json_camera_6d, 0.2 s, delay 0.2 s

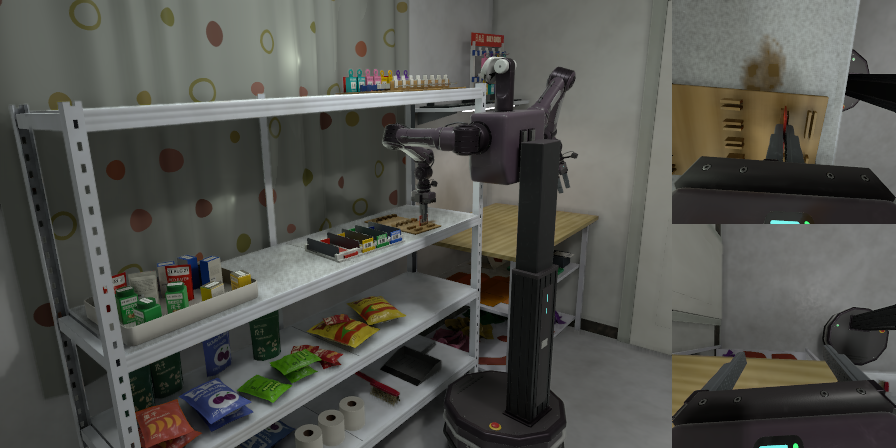R 1114 -175 2442, 30 95 9, -61 26 -74, 110. L 411 -34 2345, 5 97 25, 64 16 -75, 3. Base. Camera 633, -5 -97 -26
{"right": {"position": [1.114, -0.175, 2.442], "rotation": [0.730, -0.169, -0.662, -0.614, 0.265, -0.744], "gripper": 0.110}, "left": {"position": [0.411, -0.034, 2.345], "rotation": [0.770, -0.196, 0.607, 0.636, 0.165, -0.754], "gripper": 0.003}, "base": [0.000, 0.000, 0.000]}

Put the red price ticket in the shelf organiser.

{"right": {"position": [1.114, -0.175, 2.441], "rotation": [0.730, -0.169, -0.662, -0.614, 0.264, -0.744], "gripper": 0.110}, "left": {"position": [0.411, -0.043, 2.343], "rotation": [0.770, -0.198, 0.607, 0.637, 0.166, -0.753], "gripper": 0.000}, "base": [0.000, 0.000, 0.000]}
